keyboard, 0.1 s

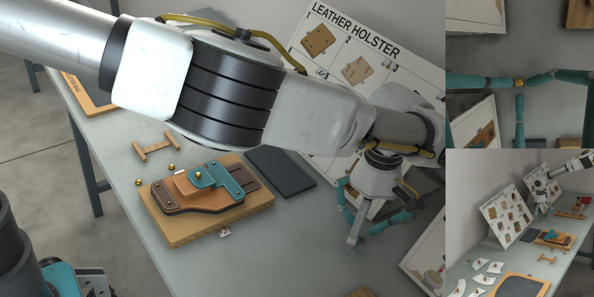R 253 706 573, -1 100 0, -100 -1 2, 25, tips 0 -19 167, 16 9 167, -16 10 167. Base. Camera 704, 0 64 76, 100 0 0

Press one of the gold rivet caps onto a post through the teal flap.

> f4 x1
